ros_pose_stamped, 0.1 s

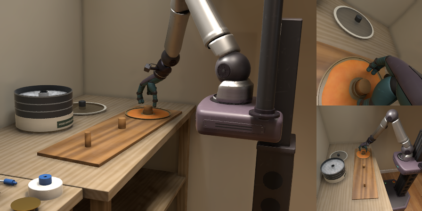R 456 -292 925, 0 0 -100, 89 -46 0, 67, tips 15 5 124, 24 87 125, 6 88 125, -10 40 66, -22 39 59. Base. Camera -122 1390 1344, 29 -93 -24, -95 -31 2
pose: {position: {x: 0.4557, y: -0.2921, z: 0.9245}, orientation: {x: 0.856, y: 0.518, z: 0.001, w: 0.000}}
gripper: {position: 0.0673}
thumb: {thumb_x: 0.0151, thumb_y: 0.0054, thumb_z: 0.1244}
index: {index_x: 0.0239, index_y: 0.0875, index_z: 0.1254}
middle: {middle_x: 0.0064, middle_y: 0.0879, middle_z: 0.1255}
ring: {ring_x: -0.0097, ring_y: 0.0404, ring_z: 0.0657}
little: {little_x: -0.0215, little_y: 0.0388, little_z: 0.0591}
base: {forward: 0.0000, left: 0.0000, turn_left: 0.000}

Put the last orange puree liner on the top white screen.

pose: {position: {x: 0.4554, y: -0.2941, z: 0.8998}, orientation: {x: 0.856, y: 0.518, z: 0.001, w: 0.000}}
gripper: {position: 0.0589}
thumb: {thumb_x: 0.0150, thumb_y: 0.0104, thumb_z: 0.1244}
index: {index_x: 0.0239, index_y: 0.0825, index_z: 0.1254}
middle: {middle_x: 0.0064, middle_y: 0.0829, middle_z: 0.1255}
ring: {ring_x: -0.0097, ring_y: 0.0404, ring_z: 0.0655}
little: {little_x: -0.0210, little_y: 0.0388, little_z: 0.0588}
base: {forward: -0.0002, left: 0.0000, turn_left: 0.000}
